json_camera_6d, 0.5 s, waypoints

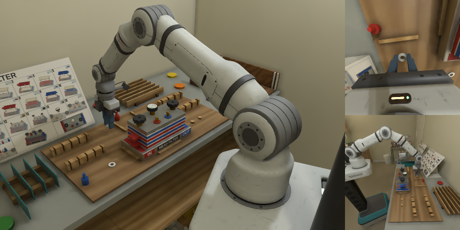R -258 36 1221, -2 86 51, 68 38 -62, 24. Base. Camera 703, 1 -86 -50
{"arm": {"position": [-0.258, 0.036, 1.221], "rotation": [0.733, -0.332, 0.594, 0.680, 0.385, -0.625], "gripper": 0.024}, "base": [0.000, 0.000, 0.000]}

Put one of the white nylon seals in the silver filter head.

{"arm": {"position": [-0.153, -0.044, 1.113], "rotation": [0.783, -0.302, 0.544, 0.622, 0.408, -0.669], "gripper": 0.000}, "base": [0.000, 0.000, 0.000]}
